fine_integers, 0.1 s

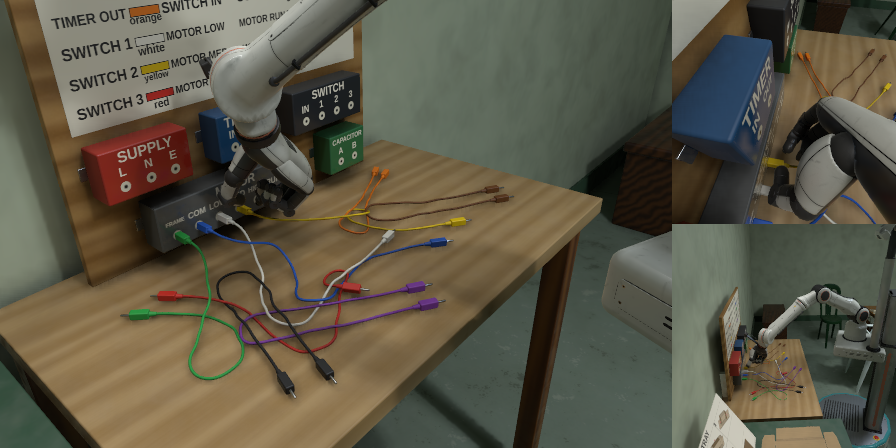R 708 418 65, 38 38 -84, 23 -92 -31, 10, tips 24 44 154, 25 90 157, 9 61 104, -14 58 90, -31 56 80. Base. Camera -145 654 497, 79 -37 -48, -44 -90 -4
70818,41804,6479,-27067,-2320,-6071,1030,2380,4401,15427,2517,8978,15675,870,6144,10386,-1445,5825,9016,-3088,5629,8012,0,0,0

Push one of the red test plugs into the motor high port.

69272,41096,7454,-27101,-2323,-6030,1023,2408,4423,15503,2511,8954,15663,913,6165,10489,-1445,5825,9316,-2988,5629,8212,4,-7,0
